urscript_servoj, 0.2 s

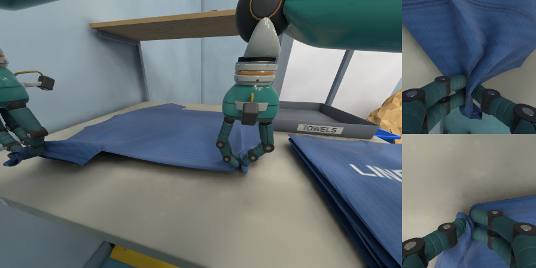R joints 89 33 -65 102 75 -96 -4, 431 -1 41, 0 0 -100, 2 100 0, 3, tips 0 -10 144, 12 10 145, -12 10 145. L joints 119 -2 120 131 -83 -80 -15, 330 406 65, 0 0 -100, -1 -100 0, 3, tips 0 10 143, 12 -10 145, -12 -10 145. Torso joints 423. Base. Head 14 26. Camera 191 23 207, 87 22 -43, 25 -97 0
servoj([1.5581, 0.5774, -1.1368, 1.7796, 1.3020, -1.6681, -0.0749]) # right
rq_move(250) # right
set_thumb([0.000, -0.010, 0.144]) # right
set_index([0.012, 0.010, 0.145]) # right
set_middle([-0.012, 0.010, 0.145]) # right
servoj([2.0789, -0.0329, 2.0858, 2.2790, -1.4455, -1.3963, -0.2588]) # left
rq_move(249) # left
set_thumb([0.000, 0.010, 0.143]) # left
set_index([0.012, -0.010, 0.145]) # left
set_middle([-0.012, -0.010, 0.145]) # left
set_torso([0.423])
set_base([0.000, 0.000, 0.0000])
set_head([0.2489, 0.4489])

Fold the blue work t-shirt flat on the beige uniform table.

servoj([1.5750, 0.5790, -1.1240, 1.7687, 1.3198, -1.6807, -0.0835]) # right
rq_move(255) # right
set_thumb([0.000, 0.000, 0.139]) # right
set_index([0.012, 0.003, 0.142]) # right
set_middle([-0.012, 0.002, 0.142]) # right
servoj([2.1157, -0.0325, 2.0433, 2.2582, -1.5123, -1.4158, -0.2191]) # left
rq_move(255) # left
set_thumb([0.000, 0.000, 0.139]) # left
set_index([0.012, -0.002, 0.142]) # left
set_middle([-0.012, -0.002, 0.142]) # left
set_head([0.2465, 0.4477])
